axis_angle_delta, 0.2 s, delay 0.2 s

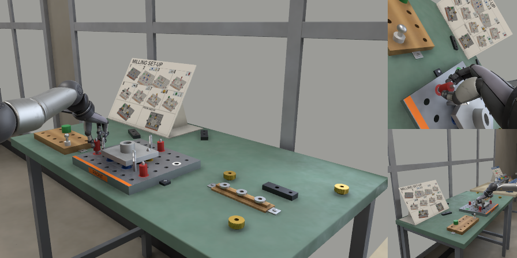R 405 -318 60, 0 0 -100, 100 1 0, 15, tips 13 24 104, 20 51 105, 5 51 105, -8 36 46. Base. Camera -369 -1129 421, 83 49 -28, 51 -86 0

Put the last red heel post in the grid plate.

position: 0.0 0.0 -1.3; rotation: 0.83 -0.22 -0.51 0.1; gripper: 0.0; thumb: 0.2 1.3 -0.4; index: -0.1 -0.6 -0.2; middle: 0.0 -0.6 -0.2; ring: 0.0 0.0 0.0
base: 0.0 0.0 0.0
